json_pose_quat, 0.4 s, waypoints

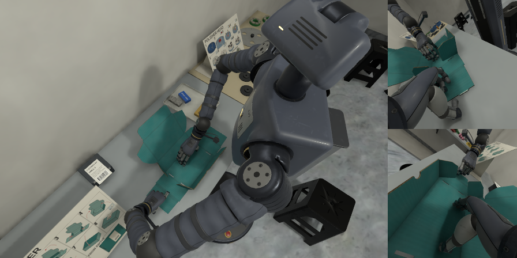R 283 -62 15, -2 5 -100, 45 89 4, 96, tips 15 -12 122, 21 105 124, 4 107 125, -13 107 122, -28 104 102. L 364 210 -1, -4 -12 -99, 39 91 -12, 28, tips 17 -17 107, 16 -77 108, 6 -43 75, -10 -40 66, -21 -39 60. Base. Camera 219 408 1077, 7 -52 -85, -97 -23 6
{"right": {"position": [0.283, -0.062, 0.015], "rotation": [0.014, -0.230, -0.973, -0.023], "gripper": 0.096, "thumb": [0.015, -0.012, 0.122], "index": [0.021, 0.105, 0.124], "middle": [0.004, 0.107, 0.125], "ring": [-0.013, 0.107, 0.122], "little": [-0.028, 0.104, 0.102]}, "left": {"position": [0.364, 0.210, -0.001], "rotation": [0.010, -0.199, -0.978, 0.061], "gripper": 0.028, "thumb": [0.017, -0.017, 0.107], "index": [0.016, -0.077, 0.108], "middle": [0.006, -0.043, 0.075], "ring": [-0.010, -0.040, 0.066], "little": [-0.021, -0.039, 0.060]}, "base": [0.000, 0.000, 0.000]}

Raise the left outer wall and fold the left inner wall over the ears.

{"right": {"position": [0.279, -0.063, -0.003], "rotation": [0.024, -0.229, -0.973, -0.010], "thumb": [0.020, -0.008, 0.123], "middle": [0.006, 0.115, 0.126]}, "left": {"position": [0.360, 0.199, -0.005], "rotation": [0.012, -0.200, -0.978, 0.063], "gripper": 0.029, "thumb": [0.016, -0.016, 0.106], "middle": [0.006, -0.043, 0.074], "ring": [-0.010, -0.041, 0.065]}}
